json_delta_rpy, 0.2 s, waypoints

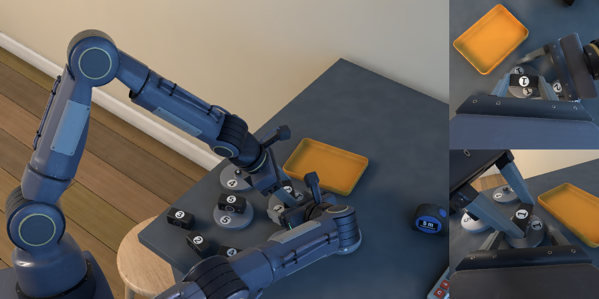R 585 246 888, -26 81 -52, 95 30 0, 89. L 581 256 927, 50 -2 -87, -5 -100 0, 59. Camera 357 -824 2162, 7 71 -70, 97 -20 -11

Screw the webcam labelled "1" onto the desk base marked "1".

{"right": {"position": {"x": -0.3, "y": 0.3, "z": -0.1}, "rotation": {"roll": 0.1, "pitch": 0.0, "yaw": -0.1}, "grip": 0.66}, "left": {"position": {"x": -0.2, "y": 0.8, "z": -2.9}, "rotation": {"roll": 0.2, "pitch": 0.5, "yaw": -19.0}, "grip": 0.43}}
